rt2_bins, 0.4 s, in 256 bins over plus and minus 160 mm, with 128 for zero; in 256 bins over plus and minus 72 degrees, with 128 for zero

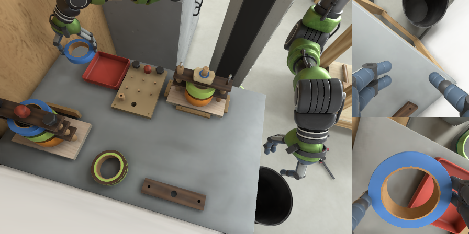R 555 -461 909, 0 0 -100, -77 64 0, 102, tips 0 -60 146, 12 59 147, -12 59 147. L 523 347 960, 12 2 -99, 59 80 8, 52, tips 0 35 145, 12 -34 146, -12 -34 147. Base. Camera 820 149 1521, -38 -20 -91, -58 82 6

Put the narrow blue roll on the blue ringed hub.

0 106 196 157 128 128 138 79 128 128 128 128 128 128 128 128 128 128 128 128 128 128 128 148 128 128 128 128 128 128 128 128 128 128 128 128
